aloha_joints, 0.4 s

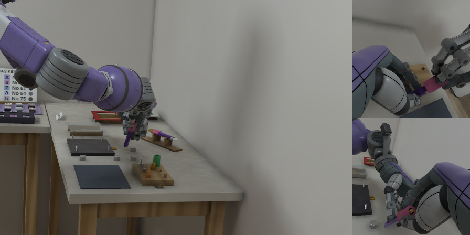R joints 70 36 -77 83 122 -32 -45, 481 24 157, -12 52 -85, 49 77 40, 13, tips 15 32 124, 24 59 125, 6 61 125, -10 43 56. L joints 40 31 -34 78 91 -54 19, 478 61 110, -34 -82 -45, -93 23 28, 7, tips 16 -35 123, 25 -57 125, 7 -57 125, -10 -42 56. Torso joints 513. Base. Camera 217 -1682 528, 22 96 -20, 97 -21 8
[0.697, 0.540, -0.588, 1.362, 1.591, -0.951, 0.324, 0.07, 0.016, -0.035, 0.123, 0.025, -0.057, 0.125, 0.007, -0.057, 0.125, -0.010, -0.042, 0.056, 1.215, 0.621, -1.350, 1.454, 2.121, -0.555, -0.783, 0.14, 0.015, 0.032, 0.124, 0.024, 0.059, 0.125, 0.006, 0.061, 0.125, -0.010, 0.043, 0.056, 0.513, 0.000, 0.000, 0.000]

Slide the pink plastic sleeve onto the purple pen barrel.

[0.697, 0.540, -0.588, 1.362, 1.592, -0.951, 0.323, 0.00, 0.023, -0.079, 0.095, 0.018, -0.032, 0.112, 0.004, -0.033, 0.110, -0.010, -0.042, 0.056, 1.213, 0.608, -1.359, 1.445, 2.107, -0.547, -0.777, 0.00, 0.016, 0.040, 0.122, 0.022, 0.053, 0.123, 0.006, 0.057, 0.124, -0.010, 0.042, 0.056, 0.513, 0.000, 0.000, 0.000]
